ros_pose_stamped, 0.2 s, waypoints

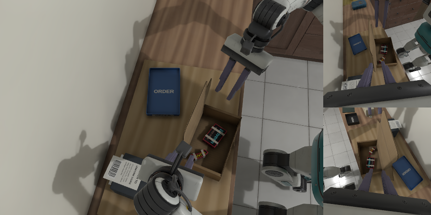R 481 -90 185, 23 38 -90, 88 -47 2, 33. L 560 156 220, -6 -57 -82, -99 13 -1, 32. Base. Camera 523 367 917, 16 -44 -89, -97 -25 -5
right_pose: {position: {x: 0.4805, y: -0.0904, z: 0.1855}, orientation: {x: -0.835, y: -0.502, z: -0.199, w: 0.106}}
right_gripper: {position: 0.0329}
left_pose: {position: {x: 0.5599, y: 0.1564, z: 0.2205}, orientation: {x: 0.628, y: -0.717, z: 0.204, w: 0.222}}
left_gripper: {position: 0.0317}
base: {forward: 0.0000, left: 0.0000, turn_left: 0.000}

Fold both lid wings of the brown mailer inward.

right_pose: {position: {x: 0.4906, y: -0.1291, z: 0.2055}, orientation: {x: -0.803, y: -0.561, z: -0.169, w: 0.110}}
left_pose: {position: {x: 0.5657, y: 0.1579, z: 0.2185}, orientation: {x: 0.637, y: -0.735, z: 0.156, w: 0.171}}
base: {forward: -0.0001, left: 0.0001, turn_left: 0.000}
